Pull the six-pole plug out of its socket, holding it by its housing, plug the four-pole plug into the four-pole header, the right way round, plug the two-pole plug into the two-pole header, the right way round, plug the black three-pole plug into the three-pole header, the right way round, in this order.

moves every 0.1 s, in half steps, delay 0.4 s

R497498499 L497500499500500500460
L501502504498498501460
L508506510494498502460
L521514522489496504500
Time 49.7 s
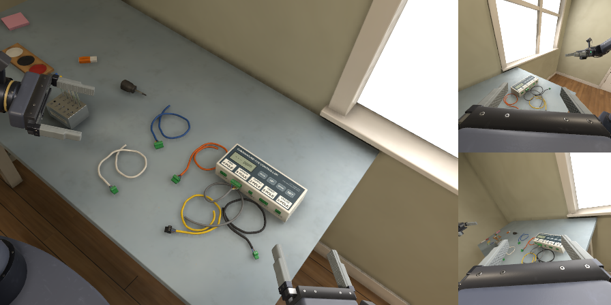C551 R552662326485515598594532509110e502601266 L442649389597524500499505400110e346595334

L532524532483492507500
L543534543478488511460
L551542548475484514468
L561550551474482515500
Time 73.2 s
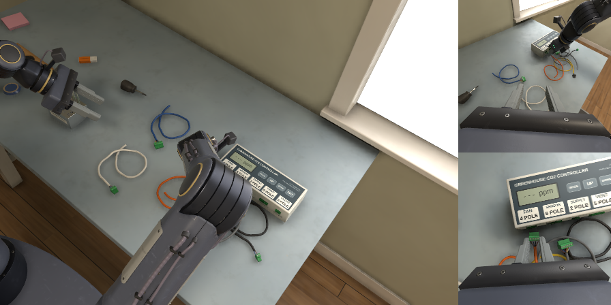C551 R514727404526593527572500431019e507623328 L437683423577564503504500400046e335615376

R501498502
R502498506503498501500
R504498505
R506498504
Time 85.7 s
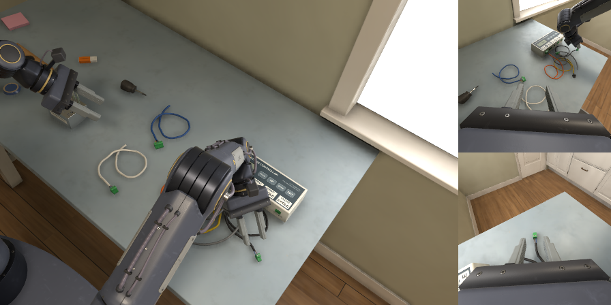C551 R539725358531568433409500458035e501633341 L437683423577564503504500400046e335615376

R508522477500492500500
R508526477500492500500
R506524483
R504522490
R502518493
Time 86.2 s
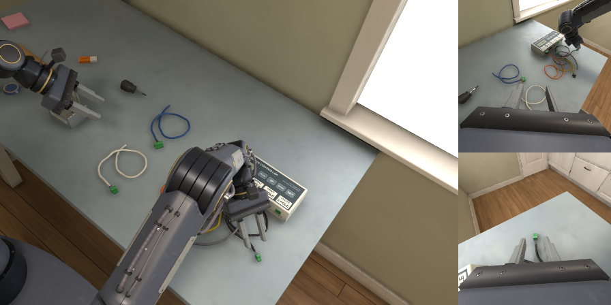C551 R540727356533568435410500456033e501633341 L437683423577564503504500400046e335615376

R502514495
R500508496
R501504497
hold
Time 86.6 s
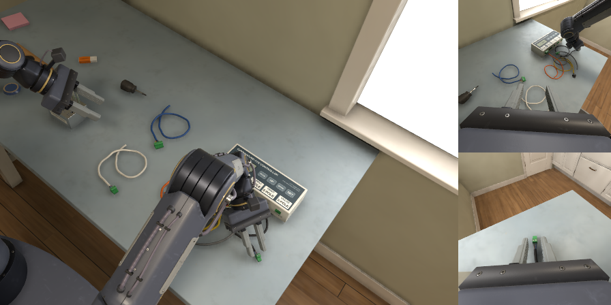C551 R542732353535568436412500453025e503634341 L437683423577564503504500400046e335615376

hold
hold
R499498498500500500474
hold
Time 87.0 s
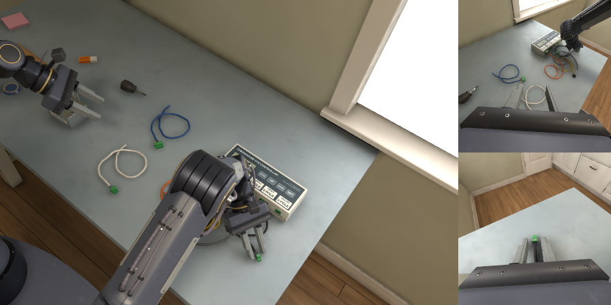C551 R542734353535568436412500453025e503635341 L437683423577564503504500400046e335615376

hold
hold
hold
hold
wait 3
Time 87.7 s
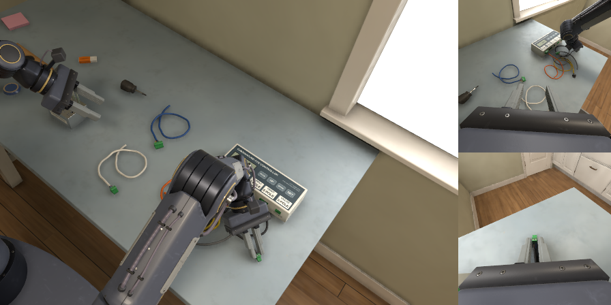C551 R542734353535568436412500453010e503635341 L437683423577564503504500400046e335615376

hold
R501494497
R501486497501498502500
R502476499501494502500
R503468501500488500500
R506462504499480498500
R509460507500472500500
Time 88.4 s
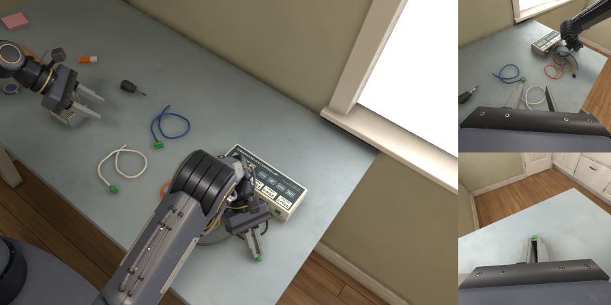C551 R542733353535568436412500452009e503635341 L437683423577564503504500400046e335615376

R511462511502466499500e492462475
R511464513502462499500e492462475
R510472515500460500500
R508480516500460500500
